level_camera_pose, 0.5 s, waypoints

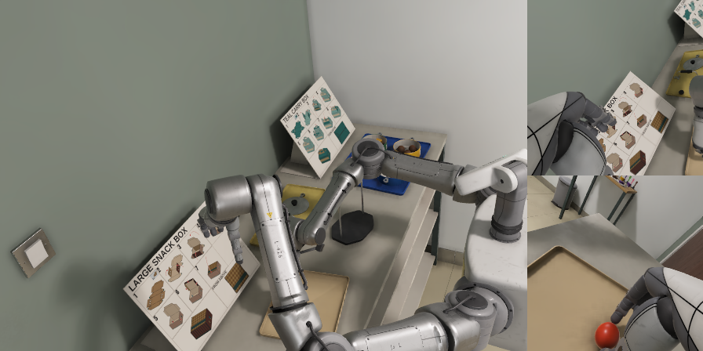R -91 1162 984, 0 100 0, -41 0 -91, 20, tips 14 25 135, 17 75 136, 7 47 80, -11 43 71. L -196 744 829, 0 100 1, 53 0 -85, 104, tips 9 10 133, 25 -112 135, 7 -113 135, -11 -113 131. Base. Camera 1995, -9 56 82, 99 15 0
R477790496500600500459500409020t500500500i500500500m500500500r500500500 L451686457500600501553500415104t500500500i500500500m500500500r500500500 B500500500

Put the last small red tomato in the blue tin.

R477792496500600500459500409001t500506498i500492498m500500496r500500497
